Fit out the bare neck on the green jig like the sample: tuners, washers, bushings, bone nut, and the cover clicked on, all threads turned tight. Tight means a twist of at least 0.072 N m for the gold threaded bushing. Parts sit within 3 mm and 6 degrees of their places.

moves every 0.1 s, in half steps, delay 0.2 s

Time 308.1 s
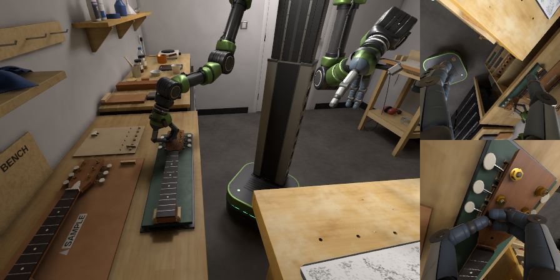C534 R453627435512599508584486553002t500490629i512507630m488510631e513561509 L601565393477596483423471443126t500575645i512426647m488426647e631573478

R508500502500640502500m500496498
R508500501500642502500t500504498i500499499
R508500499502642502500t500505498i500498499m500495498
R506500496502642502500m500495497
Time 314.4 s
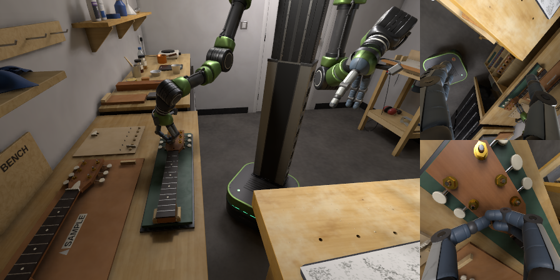C534 R454627435512599492585486449000t500492628i512501627m488512632e511557501 L601565393477596483423471443126t500575645i512426647m488426647e631573478

R504500500500598498500
R504500498502598498500t500512492i500496498m500484491
R504500498502596500500
R504500500502588500500t500513491i500495497m500483489
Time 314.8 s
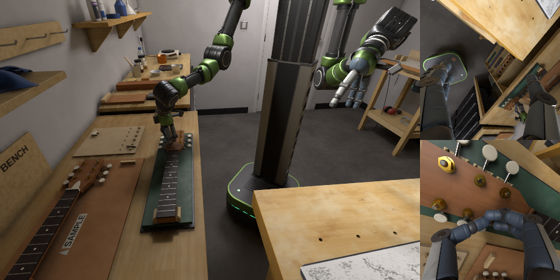C534 R455627434507599487547485413000t500492628i512501627m488512632e507552496 L601565393477596483423471443126t500575645i512426647m488426647e631573478

R502500500500580500500
R502500500500568498500t500514491m500482489
R502500500500560498500
R502500500500554498500t500515490i500495496m500481488
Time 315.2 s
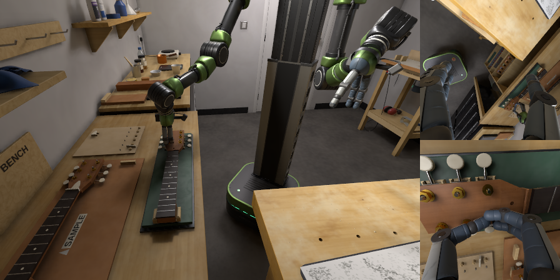C534 R455627434500599486501486401000t500492628i512500627m488512632e504548493 L601565393477596483423471443126t500575645i512426647m488426647e631573478

R502500502500550498500
R500500502500550498500t500515489i500494496m500480487
R500500502500548500500
R500500502500548500500t500516488i500493495m500479486
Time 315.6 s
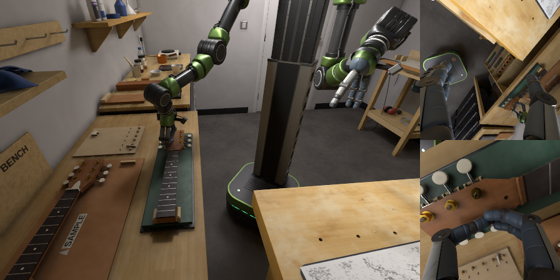C534 R455627433496599486475486404000t500492628i512500627m488512632e502546491 L601565393477596483423471443126t500575645i512426647m488426647e631573478

R500500502500548500500
R500500502500550498500
R500500502498550498500t500517487i500493494m500477485
R500500502498542500500
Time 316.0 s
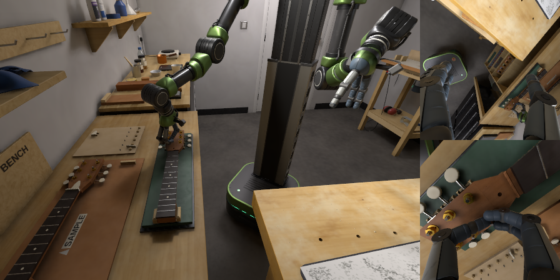C534 R455627433493599488452486414000t500492628i512499627m488512632e500544491 L601565393477596483423471443126t500575645i512426647m488426647e631573478

Rt500518486i500492494m500477484
hold
hold
Rt500519485i500491493m500475483
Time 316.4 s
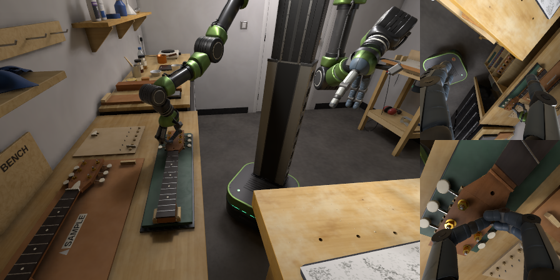C534 R455627432490599490433486427000t500493628i512499627m488512632e499544491 L601565393477596483423471443126t500575645i512426647m488426647e631573478

hold
R502498504500500500500
Rt500520484i500491493m500474482
hold
Rt500521483i500490492m500473481
Rt500519486i500491493m500476484
Rt500508494i500496497m500489494
Rt500499500i500501500m500500501
Rt500498500i500502500m500502500
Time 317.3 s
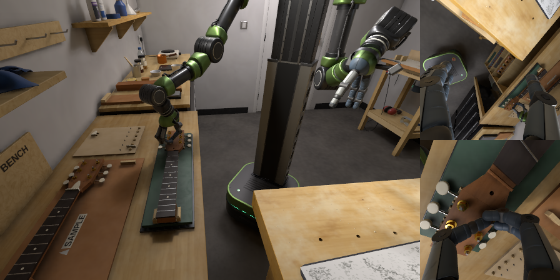C534 R455627433490599490432486428000t500493629i512498627m488513632e499544491 L601565393477596483423471443126t500575645i512426647m488426647e631573478

Rt500496500i500504500m500503500
Rt500495500i500504500m500504500
R500498500t500495500i500511501m500505499
Rt500496501i500511503m500502499
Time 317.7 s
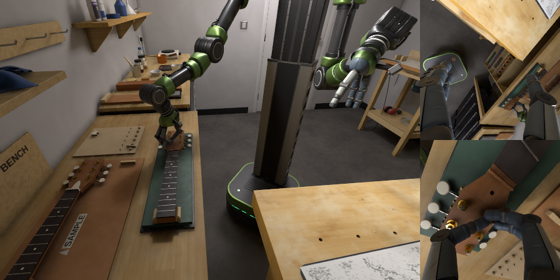C534 R455627433490599490432486428001t500490628i512501627m488515632e499544491 L601565393477596483423471443126t500575645i512426647m488426647e631573478

Ri500509503m500498499
hold
Rm500497499
R502496504
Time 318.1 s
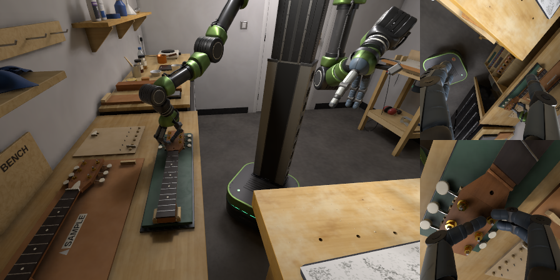C534 R455627433490599490432486428012t500485629i512512630m488516631e499544491 L601565393477596483423471443126t500575645i512426647m488426647e631573478

R502494504m500499500
R502492502i500501500
hold
hold
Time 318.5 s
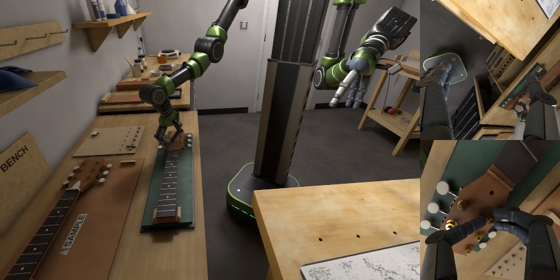C534 R455627433490599490432486428011t500485629i512513630m488514631e499544491 L601565393477596483423471443126t500575645i512426647m488426647e631573478

R500496502
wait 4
R502490502e496488498 L502492502e500492498
R502476502e496472498 L502476502e500476498
R502456502e498456498 L502456502e500460496
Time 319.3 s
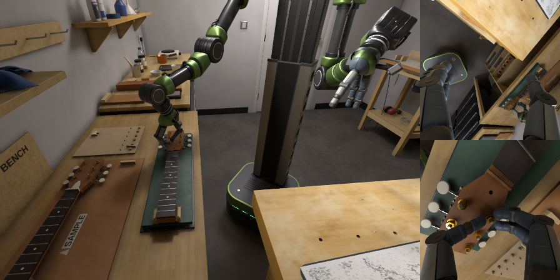C534 R455626433490599490432486428012t500485629i512514630m488514631e499544491 L601565393477596483423471443126t500575645i512426647m488426647e631573478

R502442502e498446498 L502442502e500448494
R502438504e498442498 L502438504e500444494
R502444504e496438496 L502446504e500444500
R502460504e494448496 L500462502e500456502
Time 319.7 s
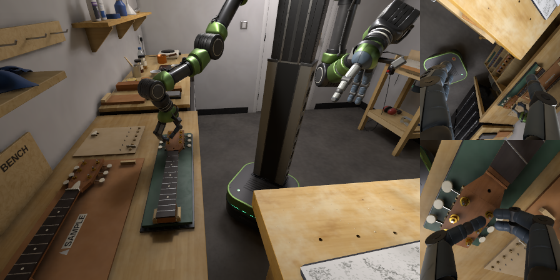C534 R455621432490599490432486428012t500485629i512514630m488514631e499539491 L601560393477596483423471443126t500575645i512426647m488426647e631568478

L500480502
hold
hold
hold
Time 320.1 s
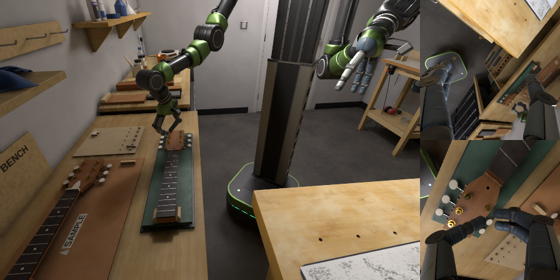C534 R455614433490599490432486428012t500485629i512514630m488514631e499532491 L601553393477596483423471443126t500575645i512426647m488426647e631561478

R502492502492502503500
R504484504485498511500
R505476508481476521500
R509472515482448529500
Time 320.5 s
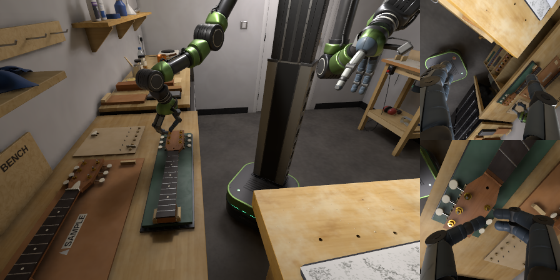C534 R455614432489599488432484429012t500485629i512514630m488514631e501534494 L601553393477596483423471443126t500575645i512426647m488426647e631561479

R511476521496414530500
R511482523512392527500
R511488523529378518500
R511494523542374507500
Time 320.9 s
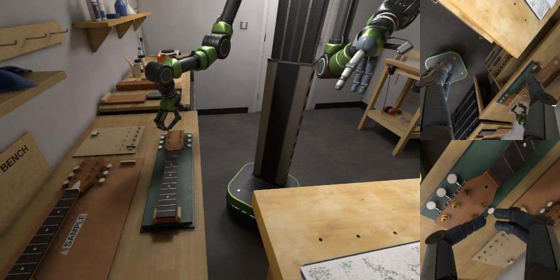C534 R455610434481596477452471418012t500485629i512514630m488514631e508543501 L601553394477596483423471443126t500575645i512426647m488426647e631561479

R511496523546372495500
R510498525547372487500
R510498529539368486500
R512498533529366490500
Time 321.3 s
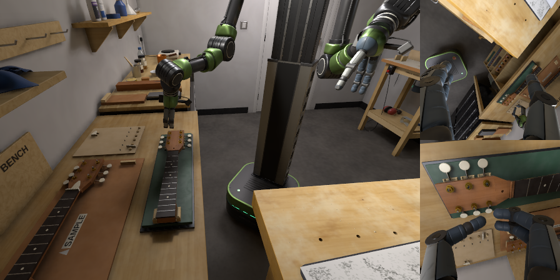C534 R457609437489598484516486402012t500485629i512514630m488514631e513545501 L601553393477596483423471443126t500575645i512426647m488426647e631561478

R514498537517364491500
R514498539511362491500
R509498541505362490500
R503498540503362488500
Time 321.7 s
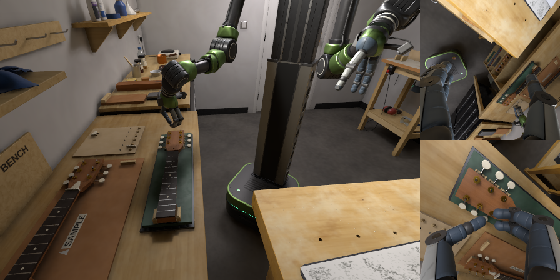C534 R459609442503600500583497444012t500485629i512514630m488514631e518550508 L601553393477596483423471443126t500575645i512426647m488426647e631561479

R486498527499362488500
R467502512497366488500
R452516495488382499500
R449536487481404509500
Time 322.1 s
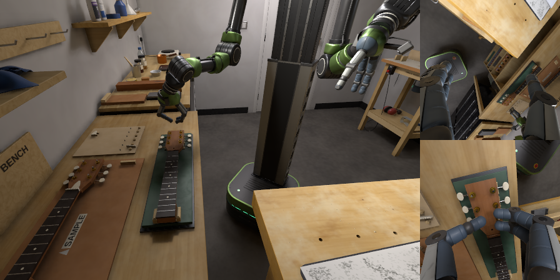C534 R460609447508600505599491507012t500485629i512514630m488514631e522554517 L601553394477596483423471443126t500575645i512426647m488426647e631561478

R461560488488436503500
R478572493500466494500
R492564498509486489500
R498546500511496491500
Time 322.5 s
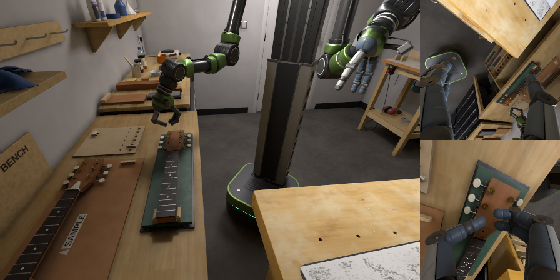C534 R453614445506600503580493560012t500485629i512514630m488514631e520555520 L601553393477596483423471443126t500575645i512426647m488426647e631561478

R500528502
R502514502
hold
R502500502
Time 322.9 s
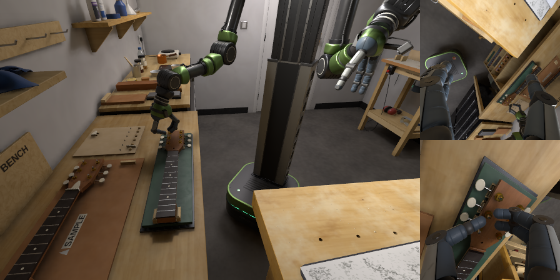C534 R451623445511599509575486564012t500485629i512514630m488514631e515552516 L601553393477596483423471443126t500575645i512426647m488426647e631561478

hold
hold
hold
hold
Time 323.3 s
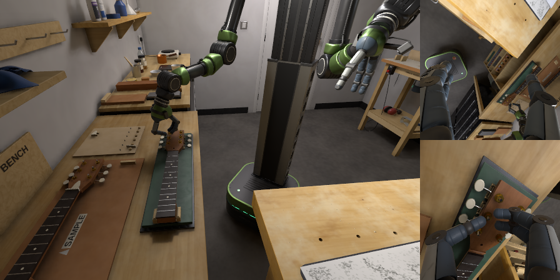C534 R452624445511599509575486564012t500485629i512514630m488514631e515552516 L601553394477596483423471443126t500575645i512426647m488426647e631561478

R500506500
R500512502
R500514502
R502514502t500504500i500496500m500496500
Rt500505500m500495500
R502506502500502500500t500505500i500496500m500495500
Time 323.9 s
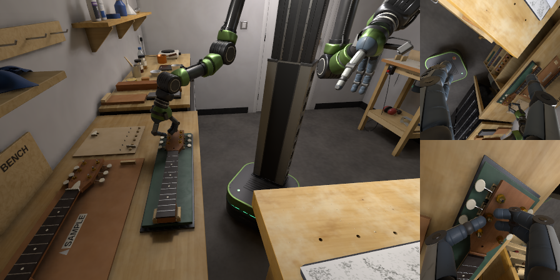C534 R451625445511599509575486564012t500485629i512514630m488514631e515552515 L601553393477596483423471443126t500575645i512426647m488426647e631561478

Rt500505500i500495500m500495500
R502502502500508500500t500505500m500495500
R504502504500532500500t500499500i500495500m500495500
R506502506500566500500t500502498i500500499m500498499
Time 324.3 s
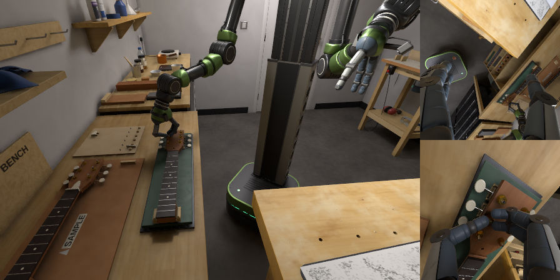C534 R451626445511599509576486564002t500490630i512509630m488509631e515552515 L601553393477596483423471443126t500575645i512426647m488426647e631561478

R508504506500604498500t500505496i500499498m500497497
R508502504502630500500t500508495i500498498m500496497
R510502503502648500500t500508495
R510502503502656502500
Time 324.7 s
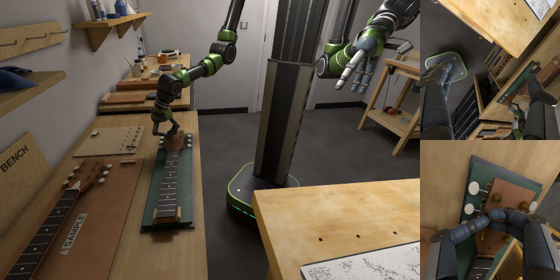C534 R452626445514599504593485533000t500490629i512506629m488508631e515551513 L601553393477596483423471443126t500575645i512426647m488426647e631561478

R510502501502658502500t500507496m500494497
R508502499502658502500
R508502499504658500500
R508500497504658500500
